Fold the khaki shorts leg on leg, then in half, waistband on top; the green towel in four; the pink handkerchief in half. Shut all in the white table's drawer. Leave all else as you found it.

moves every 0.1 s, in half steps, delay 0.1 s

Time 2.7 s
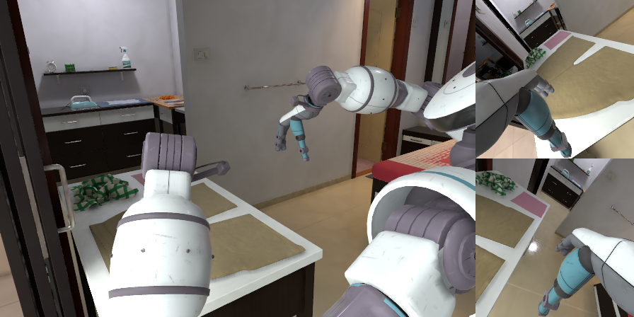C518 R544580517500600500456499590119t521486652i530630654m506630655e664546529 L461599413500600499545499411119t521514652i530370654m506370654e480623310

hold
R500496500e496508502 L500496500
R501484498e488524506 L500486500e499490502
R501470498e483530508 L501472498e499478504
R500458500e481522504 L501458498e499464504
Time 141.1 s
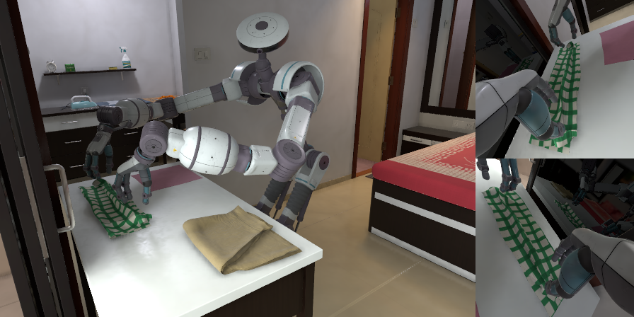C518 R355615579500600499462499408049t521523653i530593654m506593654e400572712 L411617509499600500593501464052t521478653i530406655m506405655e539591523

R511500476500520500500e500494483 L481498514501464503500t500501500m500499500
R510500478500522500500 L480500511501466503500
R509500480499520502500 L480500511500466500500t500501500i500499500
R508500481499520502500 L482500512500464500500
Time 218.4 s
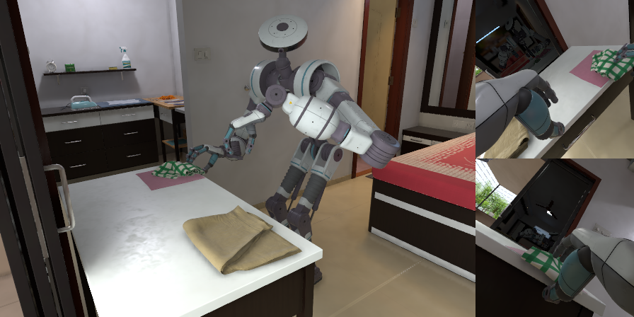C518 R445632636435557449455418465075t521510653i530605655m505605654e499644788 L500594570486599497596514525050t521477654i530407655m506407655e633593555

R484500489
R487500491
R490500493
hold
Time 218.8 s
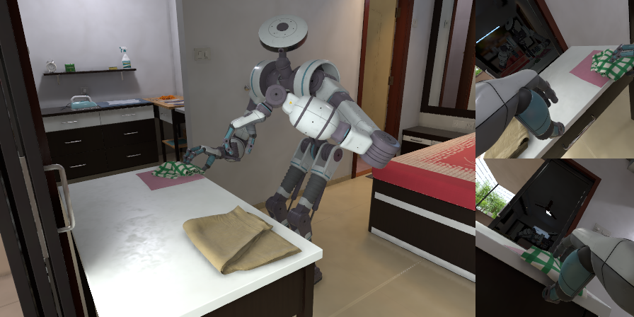C518 R442632634435556449456417466075t521510653i530605655m505605654e498645785 L500594570486599497596514525050t521477654i530407655m506407655e633593555

R497500501
hold
R500500500
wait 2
R500498500
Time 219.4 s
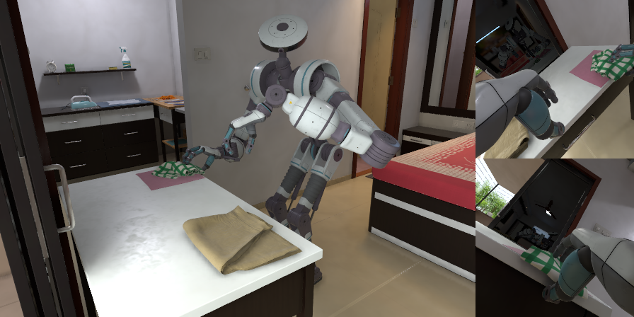C518 R442632634435556449456417466075t521510653i530605655m505605654e498645785 L500594570486599497596514525050t521477654i530407655m506407655e633593555

R500494500
R500488500
R498484499e489496498
R498480499e488496496
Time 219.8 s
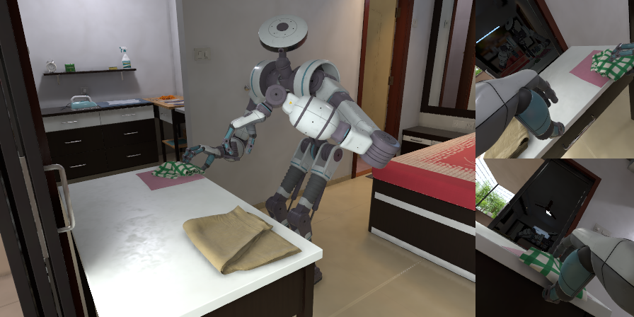C518 R442631634435556449456417466075t521510653i530605655m505605654e497645784 L500594570486599497596514525050t521477654i530407655m506407655e633593555

R498478499e489496495
R498476499e489498495
R497476498499502502500e487496494
R498476499e487496494
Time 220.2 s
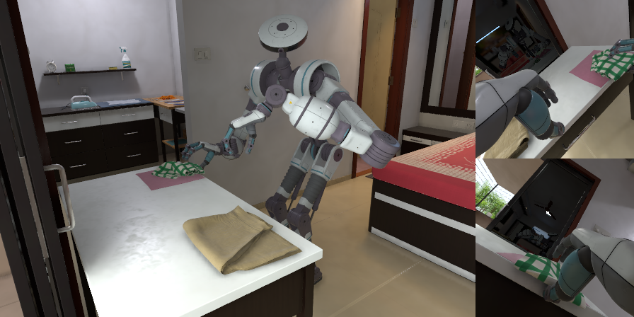C518 R441626634435556449456417466075t521510653i530605655m505605654e495644784 L500594570486599497596514525050t521477654i530407655m506407655e633593555

R498474499e490496493
R498476499
R495476497
R491484496
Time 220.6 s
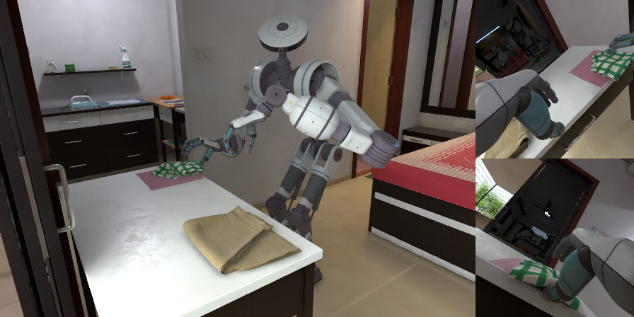C518 R441621633434556450456417466075t521510653i530605655m505605654e493644782 L500594570486599497596514525050t521477654i530407655m506407655e633593556

R486488493
R481496489
R480498486
R482500488
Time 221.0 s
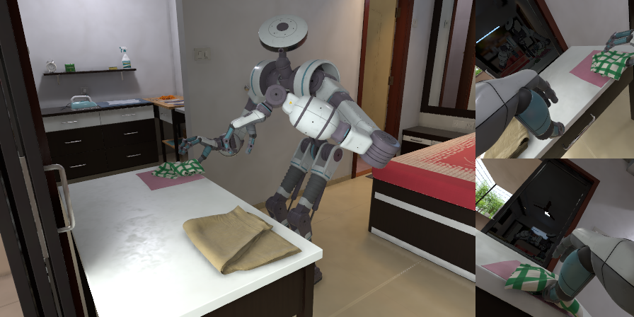C518 R438619632434556450456417466075t521510653i530605655m505605654e491643780 L500594570486599497596514525050t521477654i530407655m506407655e633593556

R485498490
R487500494
R493500495
R497500498
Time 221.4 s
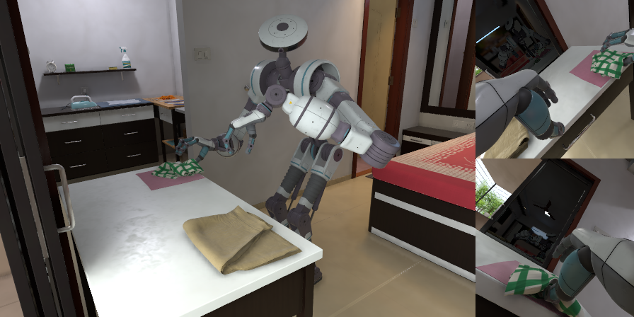C518 R435619630434556450456417466075t521510653i530605655m505605654e489643778 L500594570486599497596514525050t521477654i530407655m506407655e633593556

hold
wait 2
R502502501501498498500t500501500
Rt501507500i500496500m500498500
R502504501t500502500i500499500m500499500e494496505
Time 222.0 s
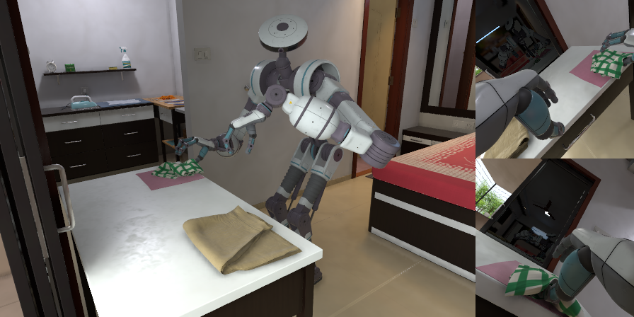C518 R435619630434556449456417466075t521510653i530605655m505605654e489643778 L500594570486599497596514525050t521477654i530407655m506407655e633593556

R503506502t500504500i500496500m500495500
R503506502t500504500i500495500m500495500
R503504502t500504500m500495500
R502504501t500504500i500495500m500495500
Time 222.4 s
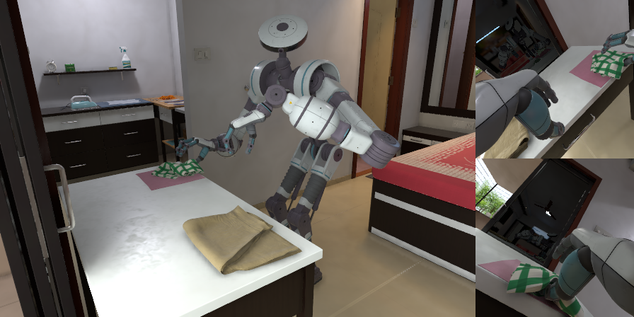C518 R435620630435556449456417466066t521515653i530601655m506601654e489643779 L500594570486599497596514525050t521477654i530407655m506407655e633593555

R503506502t500503500i500495500m500495500
R503506502t500504500i500495500m500495500
R503506502t500504500i500495500m500495500
R502506504t500504500i500495500m500495500
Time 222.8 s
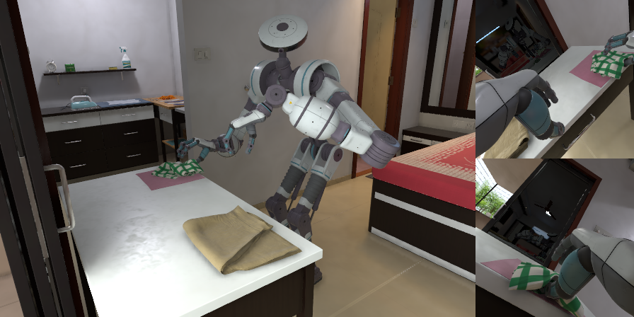C518 R436621630435556449456417466056t522519653i530595655m506596654e490643779 L500594570486599497596514525050t521477654i530407655m506407655e633593555

R502506504t500504500i500495500m500495500
R503506502t500504500i500495500m500495500
R502504501t500505500i500495500m500495500
R502506501t500505500i500495500m500495500
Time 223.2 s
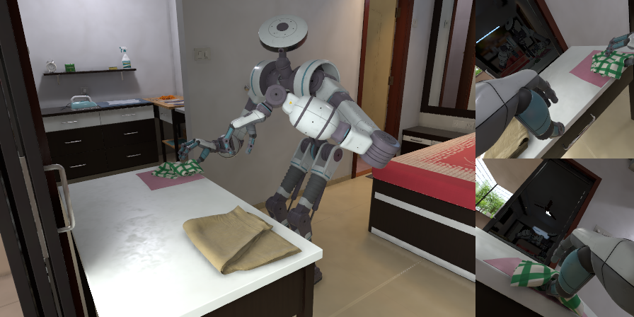C518 R437622631435556449456417466045t522524653i530589655m506589654e491643780 L500594570486599497596514525050t521477654i530407655m506407655e633593555

R503506502t500505500i500495500m500495500
R503506502t500505500i500496500m500495500
R503504502t500505500i500495500m500495500
R503506502t500505500i500496500m500496500
